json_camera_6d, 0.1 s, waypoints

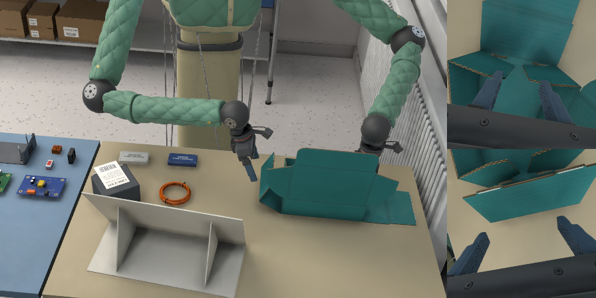R 99 56 1841, 31 76 58, -10 63 -77, 101. L 437 105 1806, -4 78 62, -11 61 -78, 54. Base. Camera 2147, 4 -78 -63
{"right": {"position": [0.099, 0.056, 1.841], "rotation": [0.946, -0.181, -0.268, -0.099, 0.627, -0.773], "gripper": 0.101}, "left": {"position": [0.437, 0.105, 1.806], "rotation": [0.994, 0.096, -0.059, -0.106, 0.612, -0.783], "gripper": 0.054}, "base": [0.000, 0.000, 0.000]}

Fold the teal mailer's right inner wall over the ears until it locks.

{"right": {"position": [0.101, 0.088, 1.870], "rotation": [0.926, -0.227, -0.301, -0.097, 0.628, -0.772], "gripper": 0.101}, "left": {"position": [0.437, 0.106, 1.807], "rotation": [0.994, 0.098, -0.057, -0.106, 0.627, -0.772], "gripper": 0.054}, "base": [0.000, 0.000, 0.000]}
